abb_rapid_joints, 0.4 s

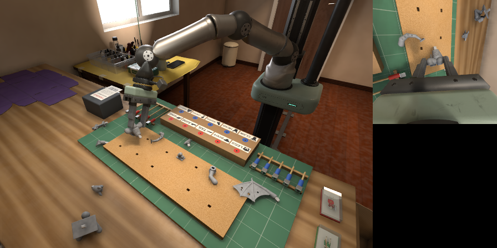R joints 25 60 -7 47 33 53 48, 778 -295 84, 51 12 -85, 86 -4 51, 44. Torso joints 449. Base. Camera 1122 138 491, -66 -44 -61, -56 83 0
MoveAbsJ [24.7,59.7,-6.8,46.7,32.8,53.1,48.2], vmax, fine, tool0;
g_MoveTo 44.3;
Set_torso [448.7];
Set_base [0.0,0.0,0.0];

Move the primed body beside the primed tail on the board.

MoveAbsJ [26.6,61.9,-8.0,44.0,33.9,57.0,55.5], vmax, fine, tool0;
g_MoveTo 39.4;
Set_base [-0.2,0.0,0.0];
